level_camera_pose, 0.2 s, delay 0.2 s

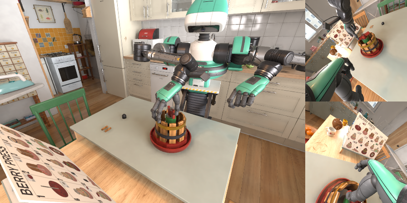R 52 314 488, 0 100 0, -87 0 -50, 75, tips 17 3 125, 24 93 125, 6 93 125, -10 40 66, -22 39 60. L 345 296 509, 0 100 0, 94 0 34, 31, tips 16 -16 107, 16 -79 108, 6 -44 74, -10 -40 66, -22 -39 60. Base. Camera 595, -1 45 89, 100 3 0
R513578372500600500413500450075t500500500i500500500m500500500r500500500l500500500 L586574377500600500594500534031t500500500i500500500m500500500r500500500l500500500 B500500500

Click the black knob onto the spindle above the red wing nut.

R502578384499600500408499460074t498499500m500501500r500499499l500500499 Lm500500499l501500500
